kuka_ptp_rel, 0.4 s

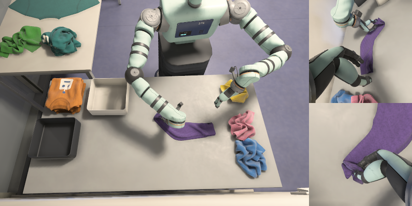R joints 84 42 -79 69 134 -126 52, 498 -224 801, -72 -53 -45, 36 27 -89, 0, tips 14 37 102, 18 48 104, 4 50 104. L joints 74 51 -46 107 103 -88 32, 517 77 922, -4 7 -100, -50 86 9, 39, tips 12 -14 104, 18 -65 105, 3 -65 105. Torso joints 176. Base. Camera 888 -284 1797, -42 3 -91, 13 99 -3

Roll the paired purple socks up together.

R: PTP_REL {A1 0.61, A2 -1.86, A3 -1.15, A4 -3.27, A5 1.84, A6 -1.89, A7 -0.20}
L: PTP_REL {A1 -0.01, A2 0.03, A3 0.01, A4 0.05, A5 0.00, A6 0.01, A7 0.02}
L: GRIP(38.6)
